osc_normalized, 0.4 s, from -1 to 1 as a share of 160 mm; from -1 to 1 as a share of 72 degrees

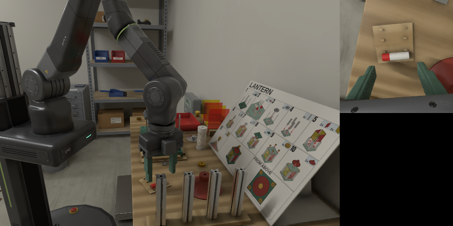R 549 -165 56, 0 0 -100, 67 74 0, 64. Base. Camera 688 -660 406, -22 92 -32, 97 24 3

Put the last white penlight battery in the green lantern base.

[0.000, -0.004, -0.180, -0.002, -0.002, 0.005, -0.17, 0.000, 0.000, 0.000]
